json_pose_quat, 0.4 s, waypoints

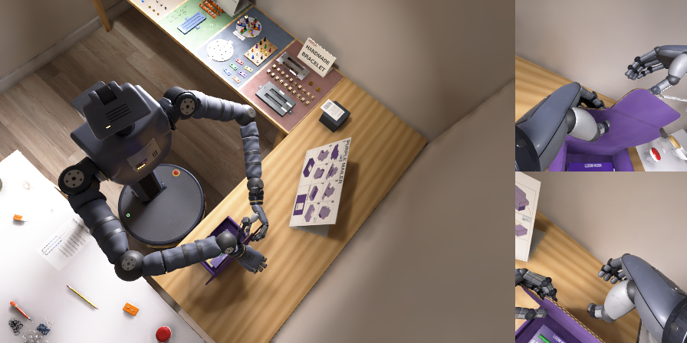R 652 41 276, -3 14 -99, 98 21 0, 54, tips 15 12 124, 21 81 125, 4 81 125, -13 82 121, -28 84 109. L 586 102 193, 17 -96 -24, -98 -17 0, 13, tips 15 -35 123, 21 -61 125, 4 -64 125, -12 -63 122, -28 -64 109. Base. Camera 677 -174 1683, -17 32 -93, 73 68 10
{"right": {"position": [0.652, 0.041, 0.276], "rotation": [0.055, -0.627, -0.776, -0.045], "gripper": 0.054, "thumb": [0.015, 0.012, 0.124], "index": [0.021, 0.081, 0.125], "middle": [0.004, 0.081, 0.125], "ring": [-0.013, 0.082, 0.121], "little": [-0.028, 0.084, 0.109]}, "left": {"position": [0.586, 0.102, 0.193], "rotation": [0.396, 0.602, -0.506, 0.473], "gripper": 0.013, "thumb": [0.015, -0.035, 0.123], "index": [0.021, -0.061, 0.125], "middle": [0.004, -0.064, 0.125], "ring": [-0.012, -0.063, 0.122], "little": [-0.028, -0.064, 0.109]}, "base": [0.000, 0.000, 0.000]}

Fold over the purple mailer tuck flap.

{"left": {"gripper": 0.000, "thumb": [0.017, -0.052, 0.117], "index": [0.020, -0.050, 0.121], "middle": [0.004, -0.057, 0.123], "ring": [-0.012, -0.058, 0.122], "little": [-0.028, -0.059, 0.109]}}
